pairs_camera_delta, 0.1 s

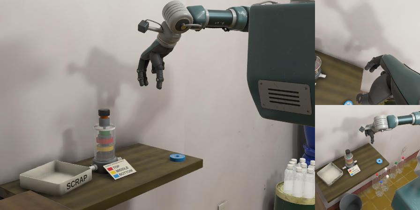R -19 -67 1257, -1 98 19, -58 -16 80, 65, tips 15 6 124, 24 84 126, 6 87 125, -10 40 66, -21 39 60. Base. Camera 412, 0 -98 -19

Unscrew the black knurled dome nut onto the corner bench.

position x=-30 y=+8 z=-19 rotation rx=+0.4 ry=+8.9 rz=+1.7 grip=-20 thumb thumb_x=+0 thumb_y=+11 thumb_z=+0 index index_x=+0 index_y=-7 index_z=+0 middle middle_x=+0 middle_y=-11 middle_z=+0 ring ring_x=+0 ring_y=+0 ring_z=+0 little little_x=+0 little_y=+0 little_z=+0
